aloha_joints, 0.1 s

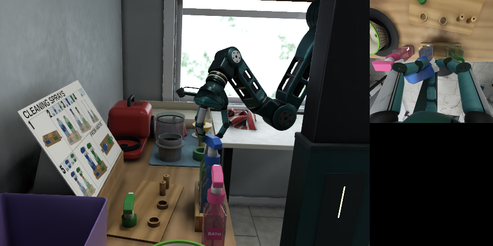R joints -101 16 124 30 -100 152, -57 381 273, -9 10 -99, 81 -57 -13, 25, tips 0 -18 152, 18 10 151, -21 12 152. Torso joints 756. Base. Camera -972 504 602, 95 -6 -30, -5 -100 3
[-1.757, 0.282, 2.172, 0.530, -1.746, 2.645, 0.17, 0.000, -0.018, 0.152, 0.018, 0.010, 0.151, -0.021, 0.012, 0.152, 0.756, 0.000, 0.000, 0.000]

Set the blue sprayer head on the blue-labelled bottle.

[-1.742, 0.266, 2.151, 0.548, -1.714, 2.623, 0.07, -0.001, -0.002, 0.144, 0.000, 0.003, 0.142, 0.000, -0.004, 0.139, 0.756, 0.000, 0.000, 0.000]
